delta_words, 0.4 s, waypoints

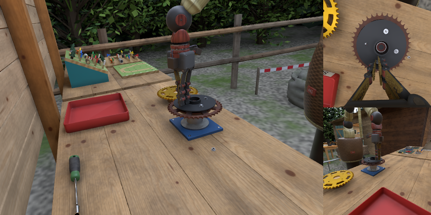R 53 309 737, 0 100 0, 62 0 -78, 7. Base. Camera 435, -3 41 91, 100 8 0

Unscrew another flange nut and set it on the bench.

R up 1 tipaway 0 open 12 B500500500
